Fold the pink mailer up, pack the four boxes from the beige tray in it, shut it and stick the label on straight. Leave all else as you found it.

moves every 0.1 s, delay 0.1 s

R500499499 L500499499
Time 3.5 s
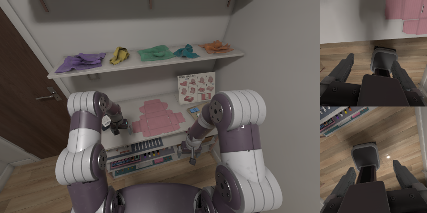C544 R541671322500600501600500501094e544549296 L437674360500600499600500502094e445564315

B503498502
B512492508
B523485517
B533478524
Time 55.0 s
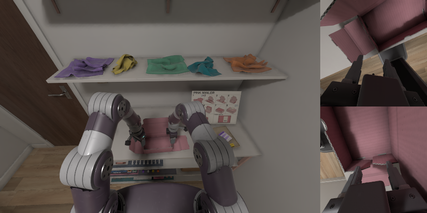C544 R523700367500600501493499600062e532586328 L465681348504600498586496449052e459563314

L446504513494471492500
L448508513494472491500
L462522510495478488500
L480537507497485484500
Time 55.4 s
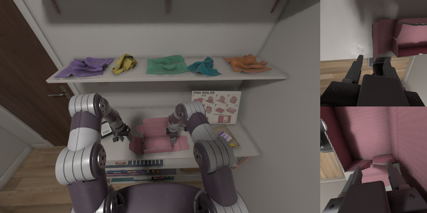C544 R523700367500600501493499600062e533585328 L440684354521598494598479497052e436573320

L500543506500492484500
L515541504501497485500
L522530503502499489500
L522519503502499493500
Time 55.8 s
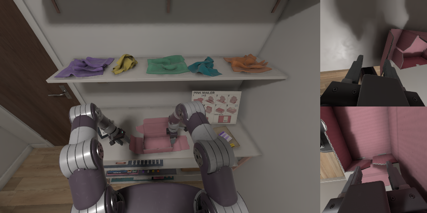C544 R523700367500600501493499600062e533585328 L440700356541591495591459507051e429588325

L514510502
L505508501500500500500
hold
hold
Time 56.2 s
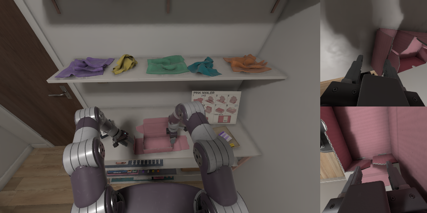C544 R523700368500600501493499600062e532586329 L445703357549587497587452506053e429593327

hold
R501507499 L501501500
R501508499 L499495500
L496488499499499504500
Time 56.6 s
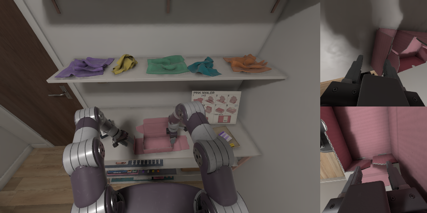C544 R523700368500600501493499600061e533586329 L446703357548587497587452506052e430592327

R501508499 L493482498499500506500
L486478497499500508500
L479478497499500511500
L474485497499500511500
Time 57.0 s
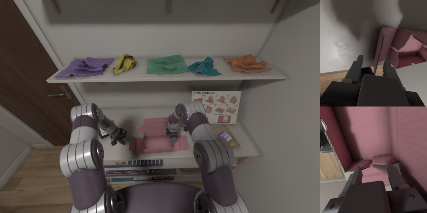C544 R523700368500600501493499600061e533586329 L440695356540592496592461507052e430582323

L474493498499500511500
L478499498499500509500
L485503499499500506500
L492503500
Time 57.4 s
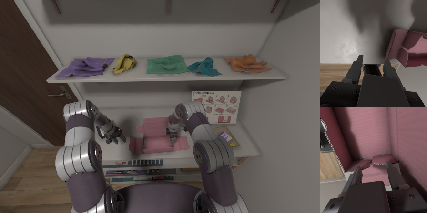C544 R523700368500600501493499600061e533586329 L430692355527596495596474508052e429579322

hold
hold
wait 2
L501500500
hold
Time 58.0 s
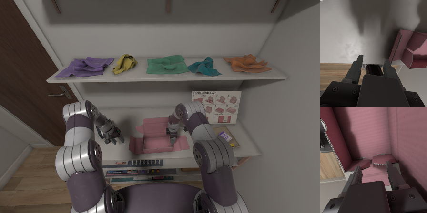C544 R523700368500600501493499600061e533586329 L429693355525597495597475508052e429580322

L502500500
hold
hold
hold
L501506501
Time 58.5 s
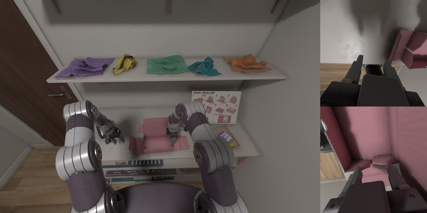C544 R523700368500600501493499600061e533586329 L429693355525597495597475508052e429580322

R501509499 L501513501500501498500
L502519501500501497500
L504523501500500496500
L509523501501500494500
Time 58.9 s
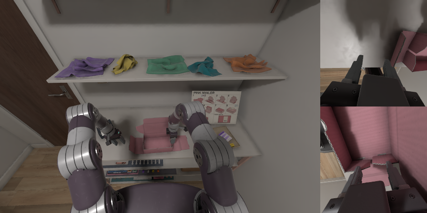C544 R523700368500600502493498600061e533586329 L430700355529596494596472507052e428585324

L514520501501500492500
L515515501501500493500
L514511501501500494500
L517507501501499494500
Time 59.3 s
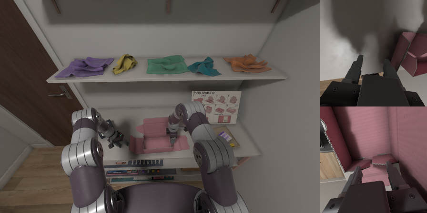C544 R523700368500600502493498600061e533586329 L435708356538592495592462506052e426594326

L519504502501499495500
L519502503500500495500
L518500503500500496500
L516496503500500497500
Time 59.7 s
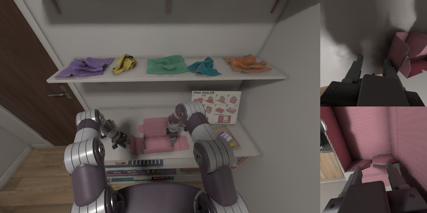C544 R523700368500600502493498600061e533586329 L444709357546589496589455507051e429597328

L514493503
L513493503500500499500
L511494503500500499500
L507496502
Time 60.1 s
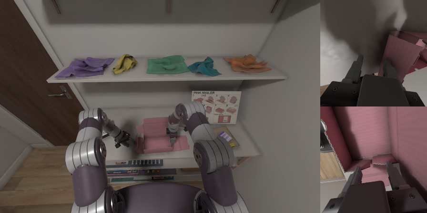C544 R523700368500600501493499600062e533586329 L448707358548588496588453506051e431596328

hold
hold
hold
R501510499 L506498502500499499500
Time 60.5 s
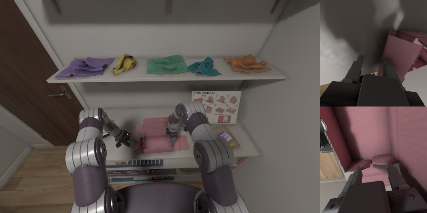C544 R523700368500600501493499600062e533586329 L449706358548588496588452506051e432595328

L511494502501499498500
L516492502501500496500
L520492502500500494500
R501510498 L523493502500500493500
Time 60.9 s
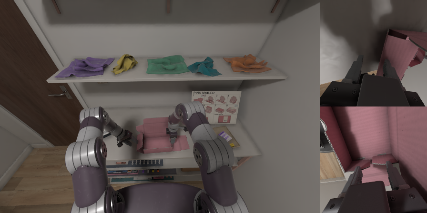C544 R523700368500600502493498600061e533586329 L455703358553584497584447506051e434593328

L525493502500500493500
L526487502500500494500
L526483502500500496500
L525489502500501497500
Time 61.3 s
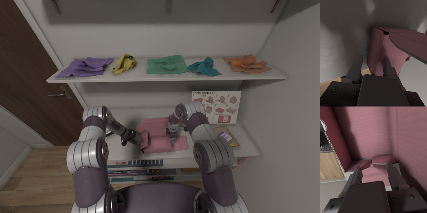C544 R523700368500600502493498600061e533586329 L466697359560580498580440506051e439591328

L523500502
L518509502
L513513501500500502500
L508511501499500511500
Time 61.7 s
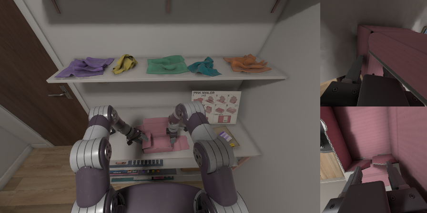C544 R523700368500600502493498600061e533586329 L474700360560580497580440506052e444593329

L504508502498500520500
L503507503498500526500
L503508504498500529500
L503511505498500529500
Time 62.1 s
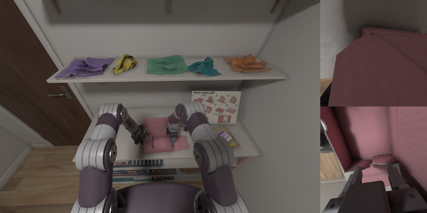C544 R523700368500600502493498600061e533586329 L475703360529596494596472507052e457588330

L501512506500499527500
L498511508509499518500
L496509508517500508500
L495505507523500501500
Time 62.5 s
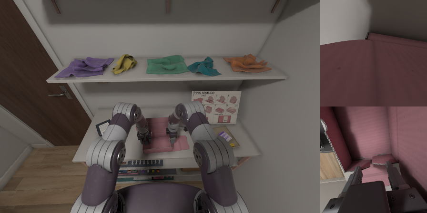C544 R523700368500600502493498600061e532586329 L474708363503600502600497507052e466589330

L497502507527501497500
Re499508502 L498501507529500501500e507502496
L494501508531497508500
L493502508531497509500
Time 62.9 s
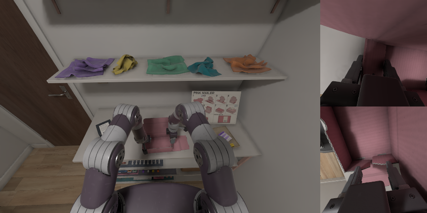C544 R523701368500600502493498600061e533587329 L473710366500588547600497506052e471591328

L493502506529499506500
L495501504520499503500
hold
hold
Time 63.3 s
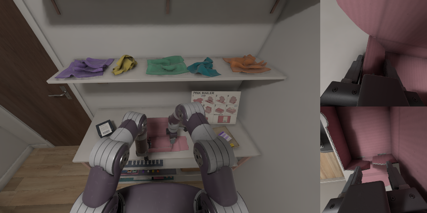C544 R523701368500600502492498600062e532587329 L472710368495572570600501507053e474599327

R501509498 L495502499501501500460
R501507498 L494503499501503500460
L494503499501502500460
L498503501503502500490
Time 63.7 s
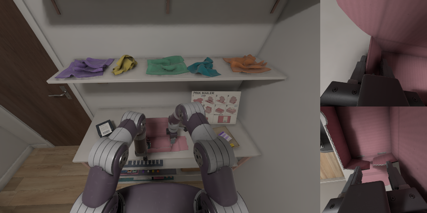C544 R523701367500600502492498600062e533586328 L470710367496573568600500505017e473599327

R500500501500500500500 L500499500500499500492
L500499500499499501490
L500500500500500501492
L499500499501500501493
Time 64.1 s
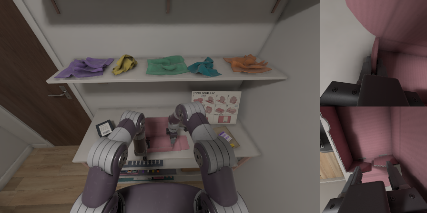C544 R523701367500600501492499600062e532586327 L470710367496573568600500505015e472598326

R500500499 L500499499501500501493
L500499499500500501493
hold
hold
